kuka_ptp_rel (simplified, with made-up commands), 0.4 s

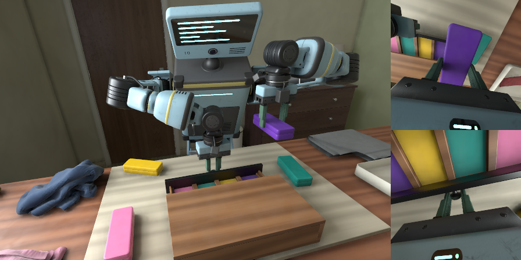R joints 133 17 -108 104 -82 74 73, 453 -30 853, 0 0 -100, 20 -98 0, 23. L joints 140 39 -85 107 -70 101 -98, 459 162 1039, 0 0 -100, -19 98 0, 58. Torso joints 353. Base. Camera 1051 -84 1277, -92 -1 -39, 1 100 -5

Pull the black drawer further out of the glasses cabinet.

R: PTP_REL {A1 1.98, A2 2.14, A3 -0.82, A4 11.24, A5 -1.65, A6 -1.72, A7 8.86}
R: GRIP(17.5)
L: PTP_REL {A1 -0.05, A2 0.04, A3 -0.04, A4 0.02, A5 -0.03, A6 -0.05, A7 -0.04}
L: GRIP(52.6)
